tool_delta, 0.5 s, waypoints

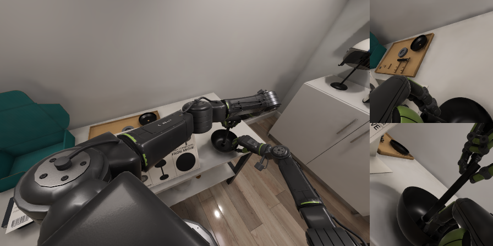R 273 623 397, -23 93 29, -57 -37 74, 0, tips 14 38 124, 24 50 124, 6 52 126, -10 43 56, -22 41 51. L 225 502 457, 1 100 1, 92 0 -40, 8, tips 16 -35 123, 23 -55 123, 6 -59 125, -10 -40 61, -21 -40 55. Base. Head 37 46. Camera 674, 0 73 69, 100 0 0

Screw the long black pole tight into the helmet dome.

R500500500500500500501t502511496i498493497m499494497r500500500l500500500 L497501501499500600492t500490497i500501500m499508497r500499497l500499497 B500500500
